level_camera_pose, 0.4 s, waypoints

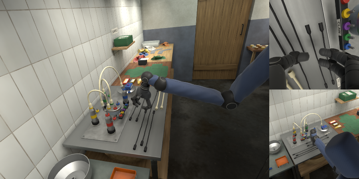R -30 627 903, -24 95 18, -78 -30 55, 23, tips 0 -24 158, 15 22 160, -15 22 160. Base. Camera 701, -5 47 88, 99 12 0
R493657476476595518422470555023t500500500i500500500m500500500 B500500500

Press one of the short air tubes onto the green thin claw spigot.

R500666478503599515403499525023
